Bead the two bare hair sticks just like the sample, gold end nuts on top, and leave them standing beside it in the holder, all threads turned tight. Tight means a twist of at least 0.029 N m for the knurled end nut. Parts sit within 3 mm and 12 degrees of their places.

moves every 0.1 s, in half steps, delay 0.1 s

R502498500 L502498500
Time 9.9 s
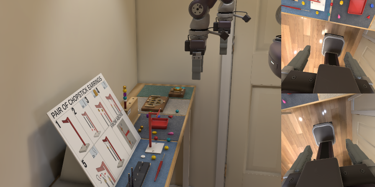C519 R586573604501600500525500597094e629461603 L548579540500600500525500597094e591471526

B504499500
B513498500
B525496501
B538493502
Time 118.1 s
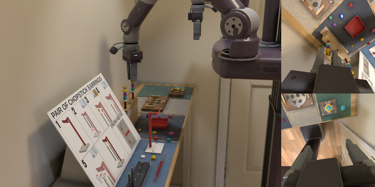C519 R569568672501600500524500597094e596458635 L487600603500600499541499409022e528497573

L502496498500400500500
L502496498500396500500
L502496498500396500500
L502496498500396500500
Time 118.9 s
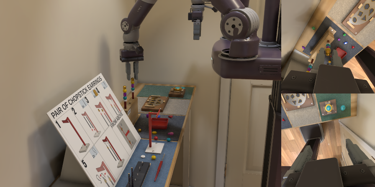C519 R569568672501600500524500597094e596458635 L487599604500600500595500531022e528496573

hold
hold
L505480478504504504500
L509462458508510506500
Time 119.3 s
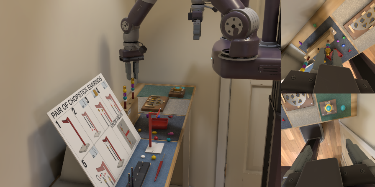C519 R569568672501600500524500597094e596458635 L487599604500600500592500540022e528496573

L512460432512516510500e520440447
Re500500500 L515470411514520511500e518436435
L512478399511520516500e520446433
L506484398505518518500e526460435
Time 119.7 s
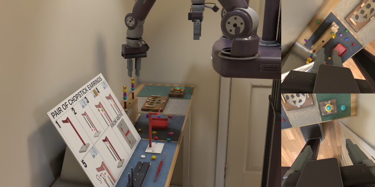C519 R569568672501600499524500597094e596458635 L489592590494599509595503530022e532483562

Re502500498 L504486396501516520500e528470439
L506488398497514520500
L508488396493512520500
L510490396489512520500
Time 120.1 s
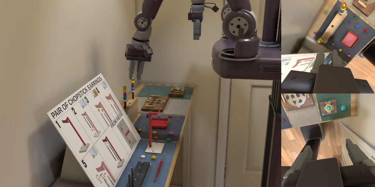C519 R569568672501600500524500597094e596459635 L491589568481597513597516518022e538476548

L513494405485510517500
L513498417484508513500
Re500498500 L513498421484506513514e525496473
L521498411480508513500
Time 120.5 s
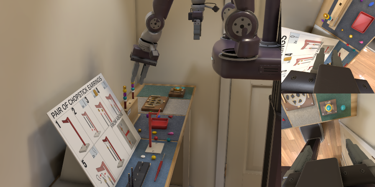C519 R569568672501600500524500597094e596459635 L493587549469595507595530509022e545473540

L529498403476508511500
Re500502496 L525496415478504507500e567522480
L524494433480502503500e518496489
L518498449482502501500e502488492
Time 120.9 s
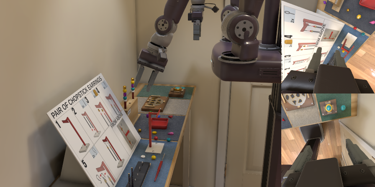C519 R569568672501600500524500597094e597460634 L498588531462592495592538499036e557477534

L518504451482502501500e508498494
Re504502496 L526500437476504499500e508496492
L539500421470504499500e506496488
Re500502500 L547502414466506495500e494492486
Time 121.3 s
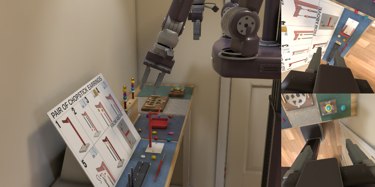C519 R569568672501600500524500597094e596458635 L502587519461591484592538491036e558475532

Re500502500 L545502418464506491500e477492485
L540506431468504491500e469498485
Re502504496 L534510443472502493500e465504485
L523534461480502495500e449526484
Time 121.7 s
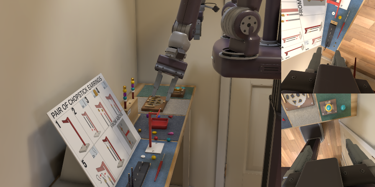C519 R569568672501600500524500597094e596458635 L512588502464586464593530479036e556474528

L511570482
L502592494
L502598498498498500500
L500600500
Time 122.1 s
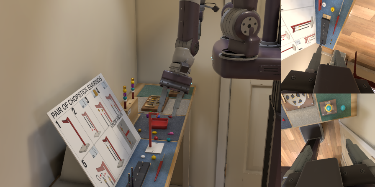C519 R569568672501600500524500597094e596459634 L515599497466584458594526476036e544485525

L500600502
L502588502
L502568502
L500540502
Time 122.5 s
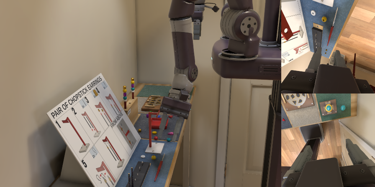C519 R569568672501600500524500597094e596459634 L515623497467584457594525477036e534506522

R502500500 L500516502
hold
hold
hold
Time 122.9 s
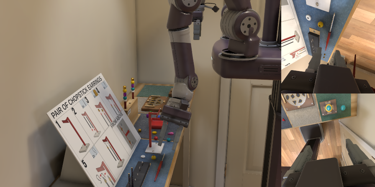C519 R569568672501600500524500597094e596459634 L515628497466584457594526476036e533511522

hold
hold
L500500502
hold
L500498500
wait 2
L494524502500500500479
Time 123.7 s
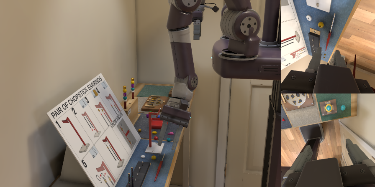C519 R569568672501600500524500597094e596459634 L515628497466584457594526476036e532511522

L488548504
L486550504
L488542502
L492530502
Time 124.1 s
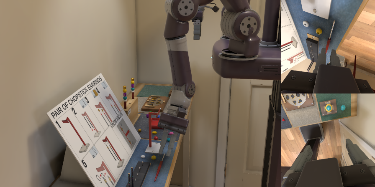C519 R569568672501600500524500597094e596459634 L513636498467584457594525476015e530519523

L496522502
L498514502
L498508502
hold
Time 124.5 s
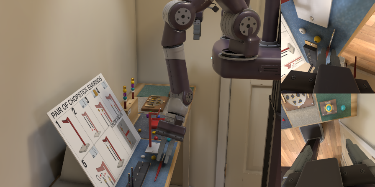C519 R569568672501600500524500597094e596459634 L511642498466584457594526476015e528525523

hold
L500504500
L498504500
L498506500
hold
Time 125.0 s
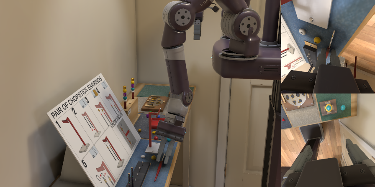C519 R569568672501600500524500597094e596459634 L511642498466584457594525476015e528526523

hold
L500504500
L500502500502500502485
hold
hold
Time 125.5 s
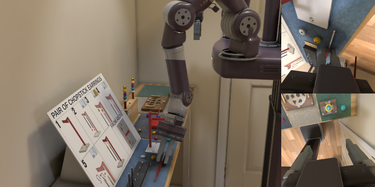C519 R569568672501600500524500597094e596459634 L511642498466584457594526476015e528526523

L498500500
L500494500
L506470498
L514440498
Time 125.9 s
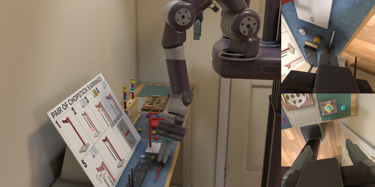C519 R569568672501600500524500597094e596459634 L511641498466584457594526477007e528525523

L518420503504498502500
L518414511508492504500
L515418523514484506500
L511424536522478507500
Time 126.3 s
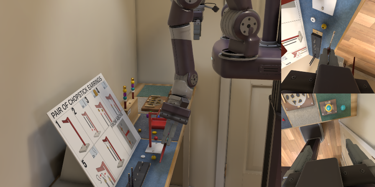C519 R569568672501600500524500597094e596459634 L515625500465585460594529482007e534509523

L507426542526476509500
L508426544526476509500
Re500500500 L508426544526476509500e553422518
Re500502500 L508428546526476509500e547426514
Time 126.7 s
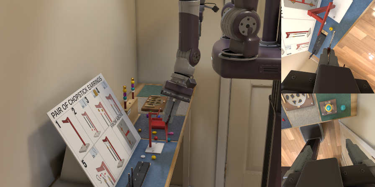C519 R569568672501600500524500597094e596459634 L517608509465589470592538504007e545491528

Re500502500 L504434546528476509500e543434515
Re500502500 L500440548528476509500e543442515
L498446552526476509500
L496452556526476509500
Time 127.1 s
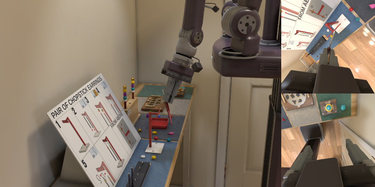C519 R569568672501600500524500597094e596459634 L517594520462591482586541529007e555476531

L492458562526476509500
L488462568528476509500
Re496494504 L485470575528478509500e518488507
Re496496504 L481478579528478511500e513490520
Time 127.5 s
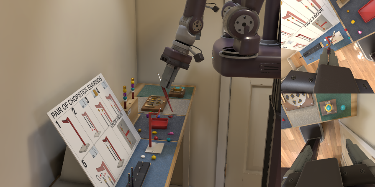C519 R569568672501600500524500597094e596459634 L516586533458590492576540551007e562469535

L477486583526476511500
L475492585528476511500
L471500585528478511500
L467504585528478511500
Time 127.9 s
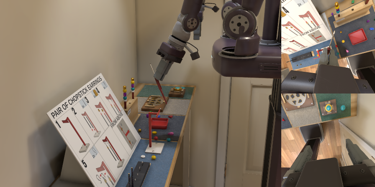C519 R569568672501600500524500597094e596459635 L510584551451587502562533571007e562469540

L463508581528478511500
L461512577528478509500e485534531
L458514572528478509500e477534531
Re498498500 L456516568528476511500e479540531
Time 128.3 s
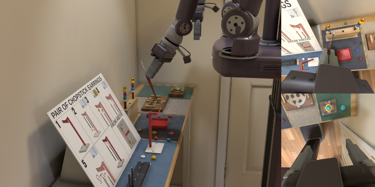C519 R569568672501600500524500597094e596459635 L502586568444582510546522586007e559475547

L454520564526476513500
L454522560526478511500
L456522554524480509500
L463520541520484509500
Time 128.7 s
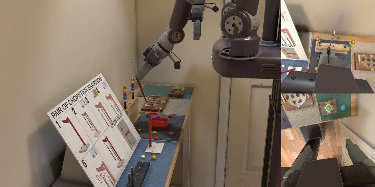C519 R569568672501600500524500597094e596459635 L492591582436575514529507595007e554485555

L481512523512492506500
hold
L500496500
hold
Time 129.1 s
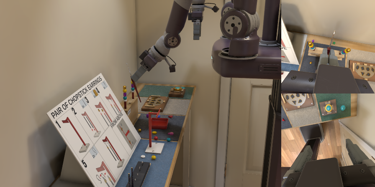C519 R569568672501600500524500597094e596459635 L488593586433572516524500597007e551490558

hold
hold
L492500504502498514500
L484500511507498526500
L484500513509500532500
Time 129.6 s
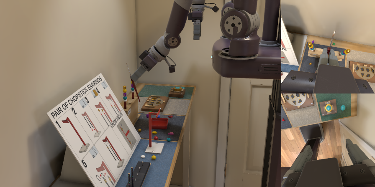C519 R569568672501600500524500597094e596459635 L487593587430569516523501597007e551492558

L486498510507500532500
L490500508505500524500
L494502504504500514500
L498506500
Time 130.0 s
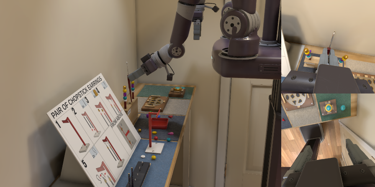C519 R569568672501600500524500597094e596459635 L484593589417552519523500597007e551500561

L500506500
L502510498
L502514498
L502510498500500502500
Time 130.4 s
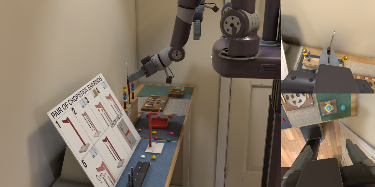C519 R569568672501600500524500597094e596459635 L483595590416550520523500597007e551502562

hold
hold
hold
hold
hold
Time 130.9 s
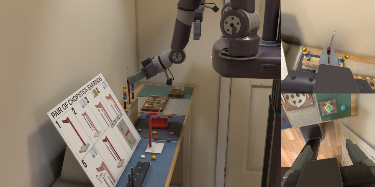C519 R569568672501600500524500597094e596459635 L484596590415550520523500597007e550504562

L500498498
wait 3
R502508498e500508500 L502508498e496506502
R502526498e498522502 L502524498e496522502
R500538498e496534506 L500540498e496538502
R500540498e496536506 L500542498e496540502
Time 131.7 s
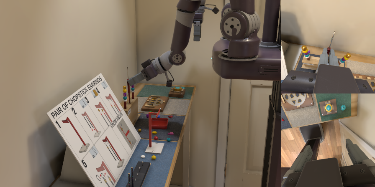C519 R569571672501600500524500597094e596461635 L484599589415550520523500597007e550506563

R500536498e498534502 L502536498e498536500
R502526498e504532496 L502524498e502526496
Re508522490 L502512498e504514494
R502500498
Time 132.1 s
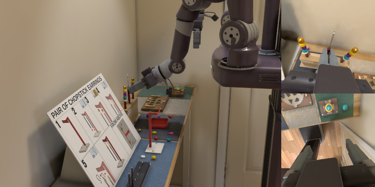C519 R569579672501600500524500597094e595469636 L484607589415550520523500597007e550514563

hold
hold
hold
L500510498
